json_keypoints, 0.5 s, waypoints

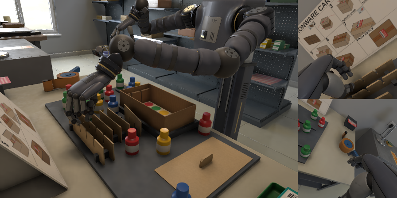R 473 -246 191, 0 0 -100, 100 0 0, 96, tips 15 -12 123, 21 106 124, 4 106 125, -13 107 122, -28 104 102. L 777 310 95, 11 3 -99, -96 -24 -11, 13, tips 15 -33 125, 24 -61 125, 6 -61 125, -10 -40 66, -21 -39 60. Base. Camera 824 847 386, -38 -83 -41, -91 41 3
{"right": {"points": [472.6, -246.2, 310.7, 414.5, -246.2, 190.8, 530.5, -246.2, 190.7], "thumb": [14.9, -12.0, 123.1], "index": [21.1, 105.6, 124.2], "middle": [3.9, 106.3, 125.3], "ring": [-12.5, 106.7, 121.6], "little": [-28.1, 104.4, 102.2]}, "left": {"points": [763.7, 307.0, 214.1, 760.7, 306.1, 93.0, 792.8, 314.2, 96.8], "thumb": [15.2, -32.6, 124.5], "index": [23.6, -60.8, 125.3], "middle": [5.8, -61.1, 125.5], "ring": [-10.2, -39.9, 66.2], "little": [-21.0, -38.6, 59.8]}, "base": [0.0, 0.0, 0.000]}

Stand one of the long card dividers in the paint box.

{"right": {"points": [472.5, -246.3, 310.8, 414.4, -246.3, 190.8, 530.4, -246.3, 190.8]}, "left": {"points": [764.4, 306.8, 198.9, 765.7, 306.9, 78.3, 788.8, 312.8, 81.0], "thumb": [15.2, -37.6, 124.5], "index": [23.6, -55.8, 125.3], "middle": [5.8, -56.0, 125.5], "ring": [-10.4, -40.0, 66.2], "little": [-20.7, -38.6, 59.8]}, "base": [-0.1, 0.0, 0.000]}
